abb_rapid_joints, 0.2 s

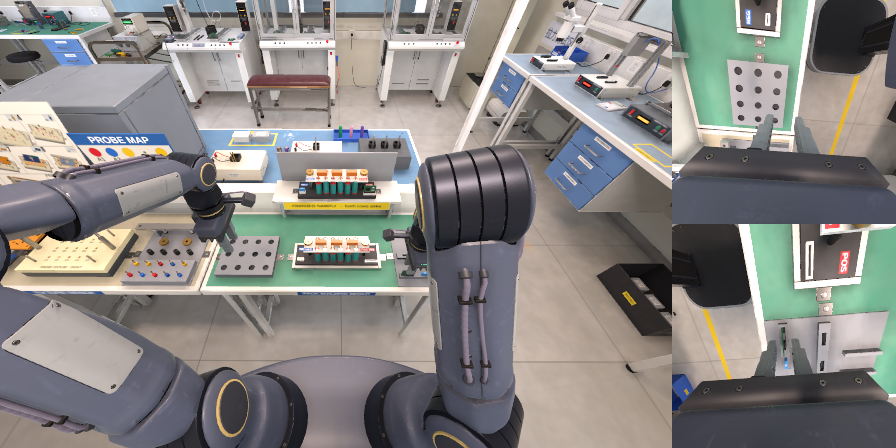R joints -45 43 -59 114 25 41 65, 415 -218 66, 0 0 -100, 100 0 0, 21. L joints 12 14 13 104 -25 65 101, 418 273 187, 0 0 -100, -100 0 0, 30. Torso joints 537. Base. Head 0 50. Camera 50 1 696, 64 0 -77, 0 -100 0
T_ROB_R: MoveAbsJ [-44.6,43.3,-59.2,113.7,25.1,40.9,65.3], vmax, fine, tool0;
T_ROB_R: g_MoveTo 20.7;
T_ROB_L: MoveAbsJ [11.9,13.6,12.6,103.8,-25.4,65.2,101.5], vmax, fine, tool0;
T_ROB_L: g_MoveTo 29.8;
Set_torso [536.8];
Set_base [0.0,0.0,0.0];
Set_head [0.0,49.9];

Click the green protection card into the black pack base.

T_ROB_R: MoveAbsJ [-44.4,43.4,-59.1,113.9,25.4,40.4,65.3], vmax, fine, tool0;
